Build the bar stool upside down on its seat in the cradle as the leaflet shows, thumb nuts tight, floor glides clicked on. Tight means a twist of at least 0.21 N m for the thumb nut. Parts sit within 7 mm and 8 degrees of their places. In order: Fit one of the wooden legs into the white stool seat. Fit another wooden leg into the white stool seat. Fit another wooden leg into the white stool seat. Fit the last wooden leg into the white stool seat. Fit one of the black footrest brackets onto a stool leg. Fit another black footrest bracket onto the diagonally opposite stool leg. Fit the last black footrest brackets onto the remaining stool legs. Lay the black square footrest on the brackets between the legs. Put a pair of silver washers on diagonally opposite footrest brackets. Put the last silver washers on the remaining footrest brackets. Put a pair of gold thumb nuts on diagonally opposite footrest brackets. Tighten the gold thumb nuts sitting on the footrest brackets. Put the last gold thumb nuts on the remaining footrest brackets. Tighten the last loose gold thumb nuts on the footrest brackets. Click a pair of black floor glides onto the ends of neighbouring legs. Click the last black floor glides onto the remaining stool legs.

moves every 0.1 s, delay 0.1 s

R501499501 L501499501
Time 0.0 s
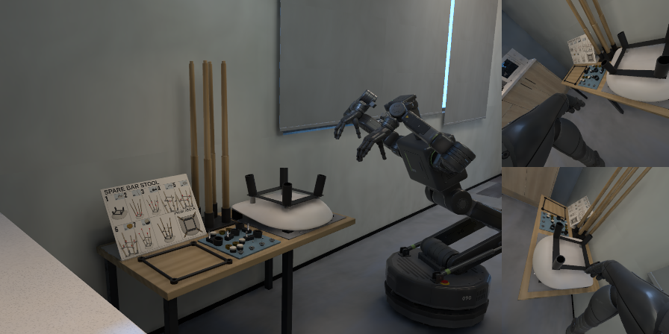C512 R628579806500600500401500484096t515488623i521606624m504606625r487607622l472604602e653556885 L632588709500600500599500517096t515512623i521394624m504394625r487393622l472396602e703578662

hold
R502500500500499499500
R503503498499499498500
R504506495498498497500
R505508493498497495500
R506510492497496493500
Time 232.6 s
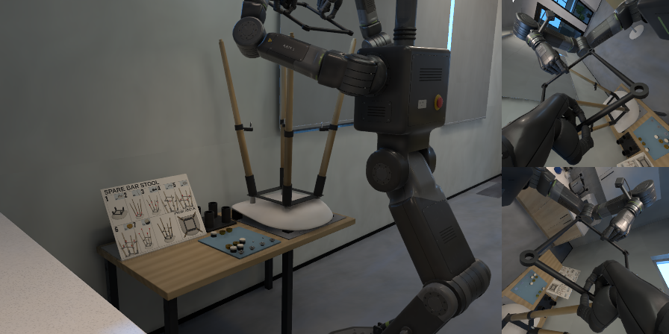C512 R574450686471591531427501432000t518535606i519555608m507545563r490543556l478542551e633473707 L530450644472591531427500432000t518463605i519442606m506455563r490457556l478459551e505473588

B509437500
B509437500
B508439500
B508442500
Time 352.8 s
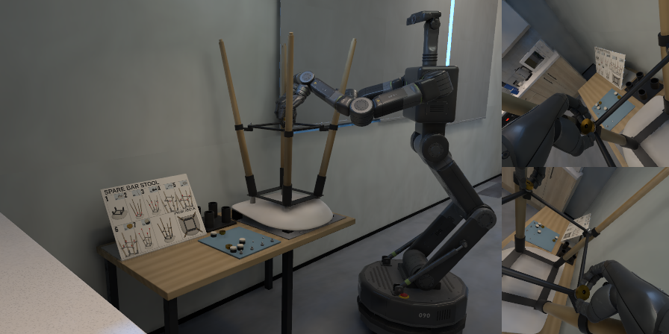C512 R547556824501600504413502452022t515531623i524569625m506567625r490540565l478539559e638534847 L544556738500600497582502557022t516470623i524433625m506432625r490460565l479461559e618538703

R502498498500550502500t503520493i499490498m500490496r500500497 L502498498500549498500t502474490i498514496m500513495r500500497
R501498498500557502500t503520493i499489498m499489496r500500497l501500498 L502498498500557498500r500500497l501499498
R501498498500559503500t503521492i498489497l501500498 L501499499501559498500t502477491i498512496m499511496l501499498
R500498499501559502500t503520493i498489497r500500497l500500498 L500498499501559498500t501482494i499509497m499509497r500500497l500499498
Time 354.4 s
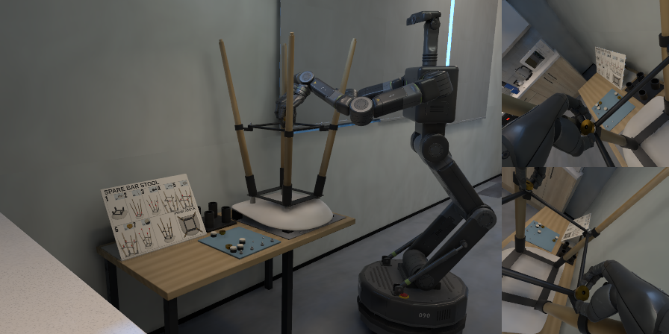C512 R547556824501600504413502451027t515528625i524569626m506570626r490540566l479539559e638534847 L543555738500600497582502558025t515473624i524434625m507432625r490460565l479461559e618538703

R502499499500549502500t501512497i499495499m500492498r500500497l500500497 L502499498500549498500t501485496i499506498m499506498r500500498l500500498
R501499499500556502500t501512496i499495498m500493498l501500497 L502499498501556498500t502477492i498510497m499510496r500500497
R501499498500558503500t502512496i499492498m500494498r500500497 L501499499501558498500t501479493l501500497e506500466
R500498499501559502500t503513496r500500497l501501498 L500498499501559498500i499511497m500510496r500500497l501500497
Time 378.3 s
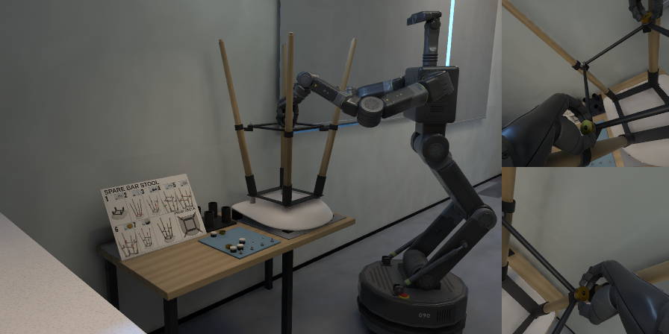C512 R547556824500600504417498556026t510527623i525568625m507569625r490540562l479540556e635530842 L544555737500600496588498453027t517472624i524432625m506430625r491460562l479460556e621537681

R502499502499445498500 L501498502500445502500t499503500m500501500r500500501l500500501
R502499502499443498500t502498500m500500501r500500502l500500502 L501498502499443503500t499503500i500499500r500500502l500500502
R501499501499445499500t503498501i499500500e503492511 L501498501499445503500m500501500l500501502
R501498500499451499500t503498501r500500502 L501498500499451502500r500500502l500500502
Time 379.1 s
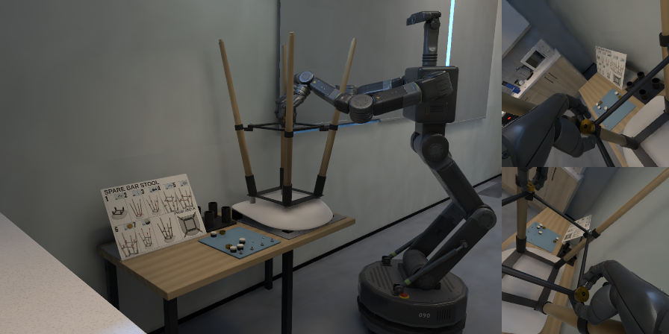C512 R547556824500600503414502450032t514524624i524570625m507570626r490540566l478539559e639529852 L544555738500600497581502559031t516476624i524430625m506429625r491460565l479461559e617535701

Rt501504500i500495500m500494499 Lt499495500i500504500
Rm500495500 Li500504500
Rt500504500i500496500m500501500 Lt500497499i499501500m500502499
Rt501507499m500497499 Lt502486495i498507498m500508497r500499499l501500498
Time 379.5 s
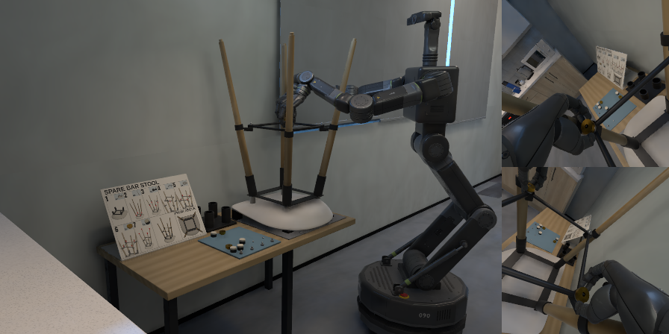C512 R547556824500600503413502450025t515526624i524566625m507567626r490540566l479540559e639529852 L544555738500600496581502559025t515471624i524433625m506430625r490460566l478461560e617535701

Rt502522493i498490497m499489496r500501498l500500498 Lt503474490i498513496m499514495r500500497
Rt503525491i498488496m499487495r500500497 Lt502477491l501500497
Rt502521493m499489496r500500497l500500497 Lt502477491r500500497
Rm500489496r500500497 Lt502477491i498513496m500514495r500500497l501500498
Rt502518494i499490497r500500497l501501498 Lt502478492m500513496r500500497l500500498
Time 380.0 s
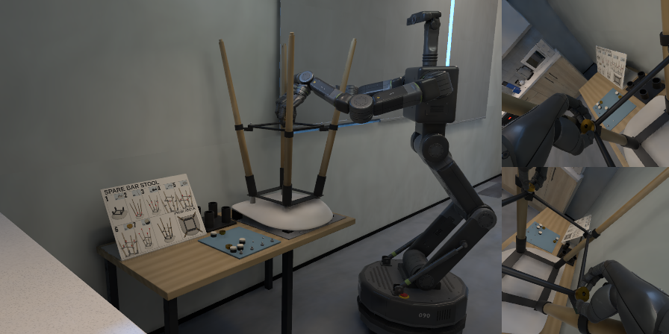C512 R547556824500600503413502450021t515529624i524565625m506565625r490540563l479540557e639529852 L544555738500600496581502559020t515468623i524434625m506431624r490460562l479460557e617535701

Rt502517495m500491497r500500497l501501498 Lt502479493i498512497r500500497l500500498
Rt502515496i499492498r500500497l500501498 Lt502480493i498510497m500512496r500499497l500500498
Rt502514496m500493497l500500498 Lt502481493i499510497m500511496l500499498
Rt502513497i498493498m500493498r500501497l500500498 Lt501482494i499509497m500510497r500499498l500499498
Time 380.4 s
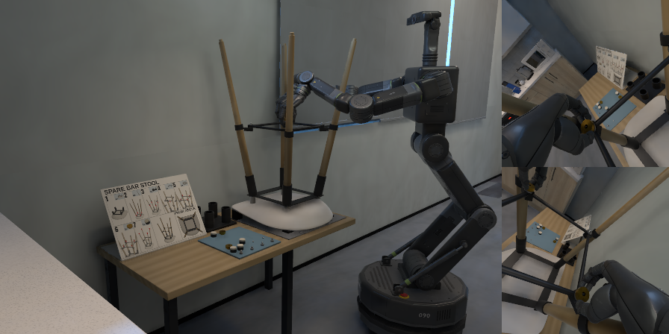C512 R547556824500600503413502450022t515528624i524565625m506565625r490540560l479541554e639529852 L544555738500600496581502559020t515468623i523435625m506432625r490460559l479460554e617535701

Rl500501498 L501499498t501483495r500499498
R502499498t501512497m499494498 Lt501484495i499508498l500499498
Ri499494499r499501499l500501499 Lm499509497r500499499
R501499499t502511497 Lr500498499
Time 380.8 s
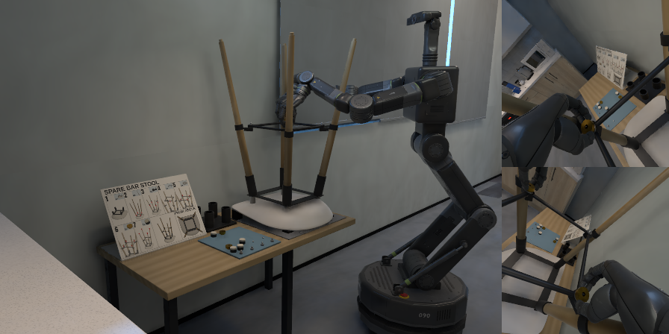C512 R547556824500600503413502450022t515528624i523565625m506565625r490541557l478542552e639529852 L544555738500600496581502559020t515469624i524435625m507432625r490459557l478459552e617535701

Rm500494498r500501499 Lt501484495i498507498
Rr500502499 Lt501485495m500508497
R501499499500511500500i499495498m500495498 L501500498500511500500
R502499499501530501500t501510497 L501500498500530499500t501484495m500509497
R502499499501535501500 L502499498501534499500t501482494i499508498e505506469
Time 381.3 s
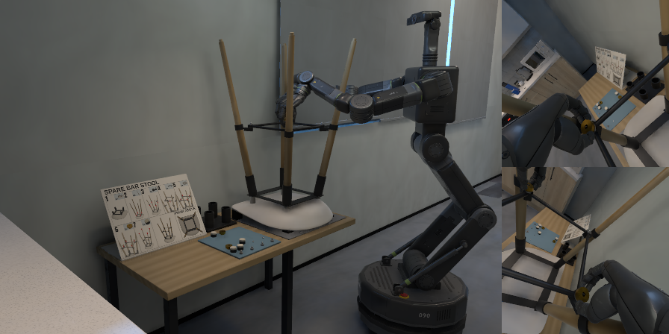C512 R547556824500600503411502454023t514528624i523565625m506565625r490543556l478542551e639529852 L544555738500600496584502555020t515469624i523435625m506432625r490457556l478459551e617535700

R501499499500522501500t504512497i499494498m500493497 L502499498501521500500t500479493i499510497m500510497
Rt504515496i499493498m500490496 L501500499500507500500
Rt505518495i499492498m500488496 Lt498480493
Rt505521493i499491497m499487495
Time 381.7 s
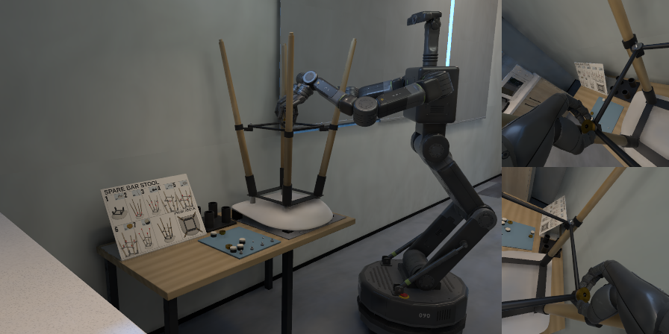C512 R547556823500600503401501484021t513529624i523563625m506566625r490543556l478542551e640531853 L544555737500600497596501526020t517469624i523434625m506433625r490457556l478459551e618537692

Rt505523492i498490497m499486494
Rt503518495i499492498m499489496 Lt498486495i499507498m500507497
Rt501506499i499498500m500496499 Lt499495498i500502499m500502499
R501499501500499500500t500499500i500501500m500501500 L501499499500499500500t500501500i500499500m500499500
R501499501500498500500t500499500i500502500m500501500 Lt500501500i500499500m500499500
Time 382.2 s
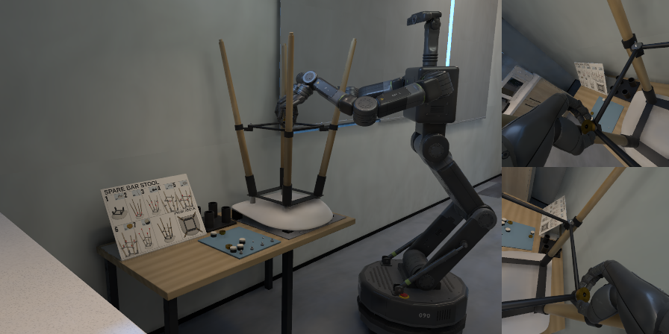C512 R547556823500600503401501484022t513528624i524563625m507566625r490543556l478542551e640531853 L544555737500600496596501526022t517470624i524434625m506432625r490457556l478459551e618537692

R502499501500495500500t500498500i500502500m500502500 L501499500500495500500t500501500i500498500m500498500
R502499500500480500500t500498500i500502500m500502500 L501500500500480501500t500502500i500498500m500498500
R501499500500466499500t502504500i499499500m500497499r500497510l501497508 L501499500500466502500t498502500i500499500m500502500r500503510l501502509
R501498500500473499500t502514497i499493498m499492497r500497508l501497507 L502498501500473502500i500499500m500504500
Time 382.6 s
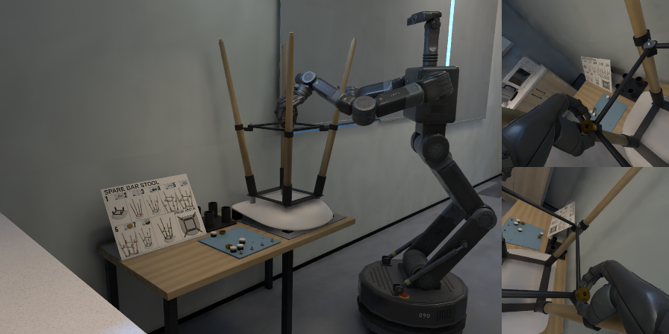C512 R547556824500600503406501466027t514526624i524566625m507569625r490543556l478542551e640531854 L544556737500600496590501543027t517472624i524431625m506430625r490457556l478459551e618536694

R501498499t503525492i498487496m499487495r500499503l500499503 Lt498502500
Rt502528490i498485495m499487495r500500497l500500498 L501499500500499500500t500494499i500503500m500502499
R502498498500505501500t502524491i498487496m500490496 L501499499500505499500t502480495i499510498m500508497r500499498l500500498
R502498498500523501500t502522493m500491497r500500497l501501498e503508501 L501499499500523499500t502474491i498512496m500512495r500500497
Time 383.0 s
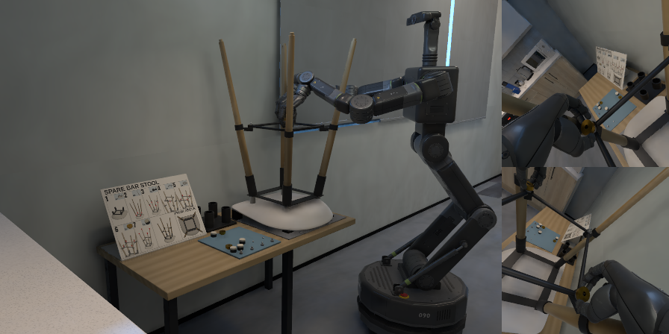C512 R547556824501600504413502451021t515529624i523565625m506565624r490540561l479539556e639529852 L544556737500600496582502558024t515471624i524432625m506432625r490460565l479461559e617535700

R501498499500542501500t502520493i499489497m500492497r500501497l501501498 L502499499501542499500t501481494i499509497m500510496r500500497l501500497
R501498499500553502500t503518494i499490497l501501498 L502499499501554498500t501480493i498510497m500512496r500500497l501499498
R501498499501557502500t505516495i499493498r500501498l500501498 L501498499500557498500t501477491i498512497m500513495r500500497l501499498e508501464
R501498501501559502500t506514496r500501498 L501498500500558498500t501474489i498514496m500514494r500500497l500500498
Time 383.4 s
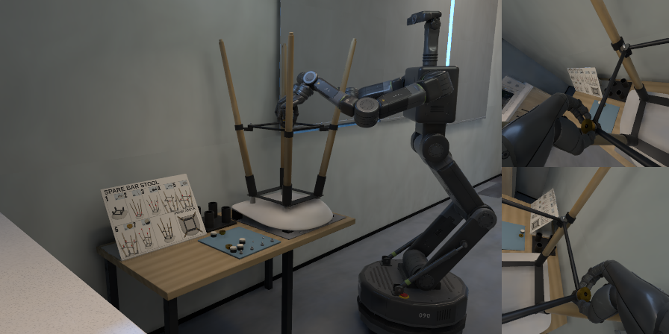C512 R547556823501600503400500506020t510531623i524562624m507568625r490541558l479540553e640532852 L544556737501600496600500503021t517469623i524433625m506433624r490460561l479460556e619538689

R501498503501556502500t506511497i499497499m499491497 L501498501501555498500t499479492i499511497m500510496l500500499
R501498504501536502500t503504499i500499500m499496499r500500501 L501498501502536499500t498493498i500504499m500503499r500500501
Rt502500500i500502500m500499500r500499501l500499501 Lt497501500i500498500m500499500l500500501
Rt501499500i500503500m500500499 L502498502500501501500t496502500i500497500m500498500
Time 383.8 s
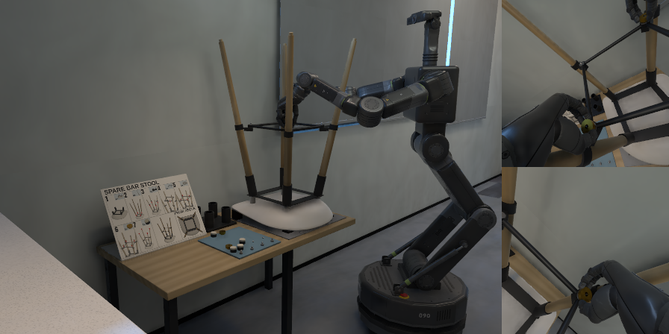C512 R546556822500600504422498562020t511530623i524561624m506570626r490541557l479541552e635530841 L544556737500600497584498445020t522469623i524434625m506434624r491460560l479460555e621536681

R503499505500496500500t500498500i500504500m500501499 L502498502500495500500t496502500i500497500m500497500
R503499504500478499500t499498500i499503500m500502500 L501499501500477500500t498501500
R502500501499458498500t499499500 L501499500500458501500t499501500i500501500
R501500500499446497500i499500500m500499500 L501499501499447502500
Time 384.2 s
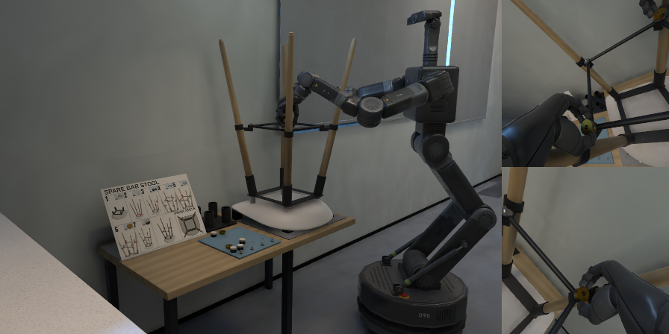C512 R547555824500600504412498548027t510527623i524567625m507572625r490541558l478540553e636531843 L544556737501600497593498463026t518472624i524431625m506431624r491460561l479460555e621537681

R501499499499442498500 L501499501499443503500
R501499499499443499500 L501498501499443503500m500501500
R501499499499446499500t505500501i500502501m500498500r500499507l501499506e500488506 L501498500499446502500t497501501i500499501m501500501r500500505l500501504
R501498499499462500500t505503501m500495500r500499508l501499507 L501498500499463502500t497498501i500502501m501503501
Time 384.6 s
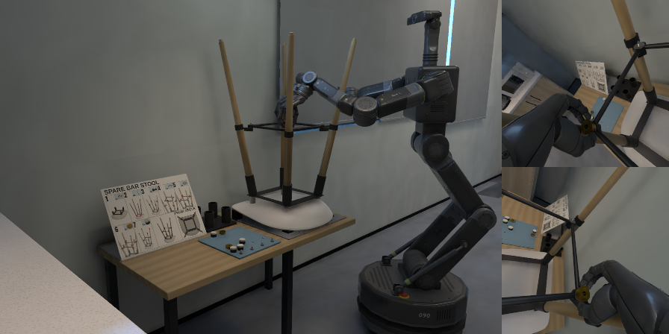C512 R547556824501600504404503473027t511527623i524567625m507570625r490541558l478540553e640532852 L544556737500600497592501538026t518473624i524432625m506431624r491460561l479460556e618537692

L501498500499484501500i500503501
Rt501503500i500497500m500498500 L502499499500497500500t500496499i500502499m500502499
R501497498499502501500t502516495i499490498m499493497r500501499l500500498 L502499499500502500500t502481494i499508497m499509496r499500498l500500499
R501498498499517501500t503526490i498486496m499488495r500500497e502507500 L502499499500518499500t504469487i498514495m499515493r500500497l501500497e502501483
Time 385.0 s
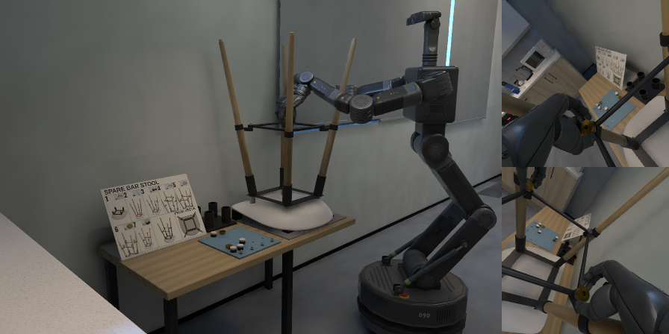C512 R547556824501600504413502451025t515528625i524567626m507567626r490540566l479539560e639529852 L544556737500600497582502558024t515471624i524434625m507431625r490460566l479461559e617535700

R501498498500536502500t502520493i499491497m500491496l501500497 L501499499500537499500m499515494r500500497
R502497498500550502500t504520494i498489497m500490497r500500497l501500497 L501498498500550498500t503472488i498514496m500517494r500500497l501499497
R501497498501556502500t507521493i498489497m500489496r500500497 L502498498501555498500t500473489r500500497
R500497498500559502500t510521493m499488495r500500497l500500498 L502498499501558498500t496475489m500513495r500500497l500500498
